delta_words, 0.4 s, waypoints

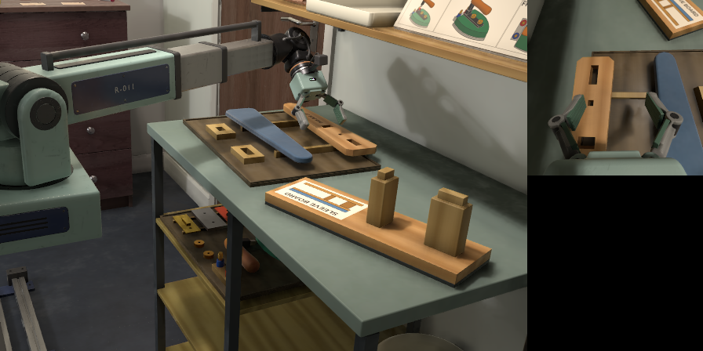R 164 437 1410, 35 67 -65, -89 2 -46, 92. Base. Camera 506, 2 38 93, 100 -5 0

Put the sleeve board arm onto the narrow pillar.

R right 18 down 6 away 75 tipnear 1 cw 3 tipleft 1
